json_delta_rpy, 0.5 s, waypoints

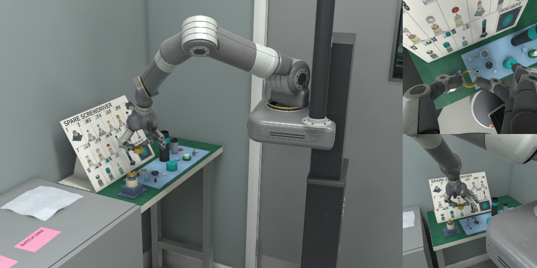R 615 14 155, 25 -23 -94, -59 -81 4, 29, tips 0 -28 158, 30 99 174, 0 24 161, -30 95 176. Base. Camera -200 1776 899, 29 -90 -34, -95 -30 0

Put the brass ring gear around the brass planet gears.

{"arm": {"position": {"x": -2.8, "y": 75.6, "z": -41.4}, "rotation": {"roll": 0.1, "pitch": 0.1, "yaw": 5.3}, "grip": 0.10, "thumb": {"thumb_x": 0.0, "thumb_y": 5.6, "thumb_z": -2.3}, "index": {"index_x": 0.0, "index_y": -4.0, "index_z": 2.0}, "middle": {"middle_x": 0.0, "middle_y": -9.1, "middle_z": -3.6}, "ring": {"ring_x": 0.0, "ring_y": -0.2, "ring_z": 0.1}}, "base": {"forward": -0.1, "left": 0.0, "turn_left": 0.0}}
